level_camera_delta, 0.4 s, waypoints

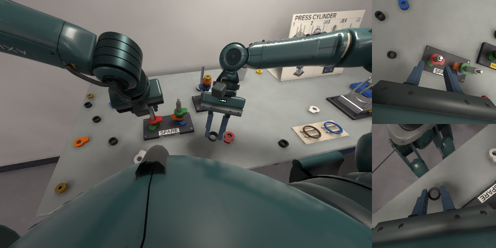R 85 324 202, -15 82 -55, -97 -1 26, 28. L -126 285 268, -12 91 40, 95 -1 31, 46. Base. Head -11 53. Camera 425, 0 80 60, 100 0 0

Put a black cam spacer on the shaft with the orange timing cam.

R402427603499523500472 L362581466459512490500 B500500500 E500499
